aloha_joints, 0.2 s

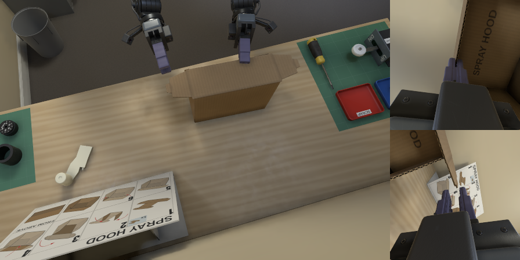R joints 6 39 -93 107 69 0 -62, 331 -79 183, 92 38 -7, 10 -7 99, 18. L joints -31 22 -55 105 64 21 -79, 287 141 182, 100 6 0, 0 0 -100, 2. Torso joints 786. Base. Camera 727 55 819, -33 -4 -94, -11 99 -1
[-0.536, 0.382, -0.955, 1.835, 1.124, 0.366, -1.373, 0.02, 0.109, 0.686, -1.631, 1.872, 1.204, 0.002, -1.074, 0.19, 0.786, 0.000, 0.000, 0.000]

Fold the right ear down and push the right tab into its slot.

[-0.534, 0.383, -0.954, 1.834, 1.124, 0.367, -1.371, 0.00, 0.131, 0.669, -1.612, 1.853, 1.177, -0.020, -1.052, 0.19, 0.786, 0.000, 0.000, 0.000]
